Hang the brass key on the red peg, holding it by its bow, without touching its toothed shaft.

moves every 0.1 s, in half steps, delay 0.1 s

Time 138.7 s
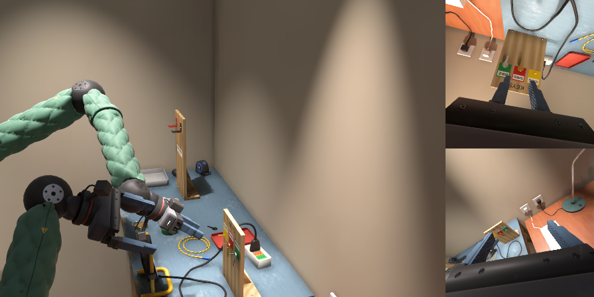C520 R466625463585544529515532407110e398692366 L486668532577560520473503596038e385593626

hold
hold
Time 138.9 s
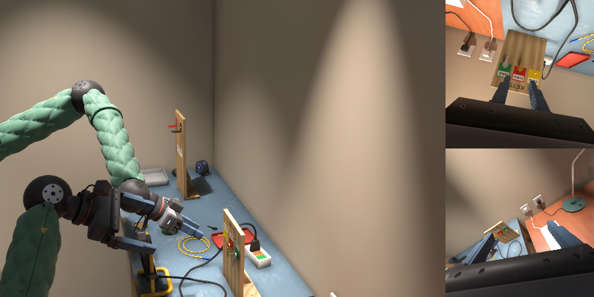C520 R465625463585544529515532407110e398692366 L486668532577560520473503596038e385593626

hold
hold
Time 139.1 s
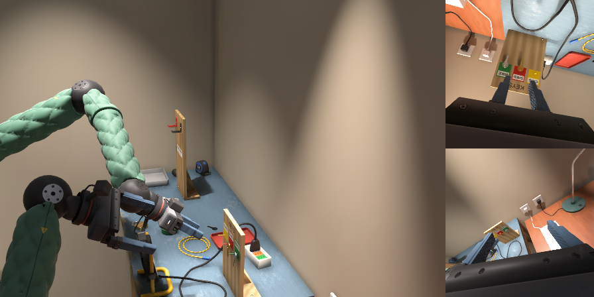C520 R465625463585544529515532407110e398692366 L486668532577560520473503596038e385593626

hold
hold
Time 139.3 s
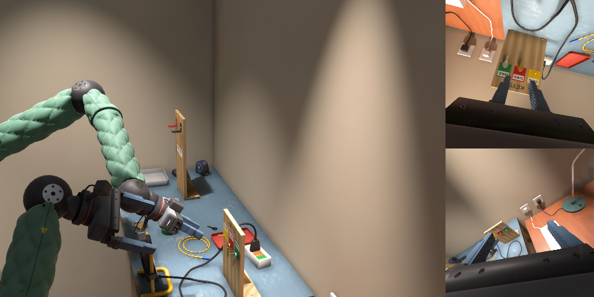C520 R465625463585544529515532407110e398692366 L486668532577560520473503596038e385593626

done
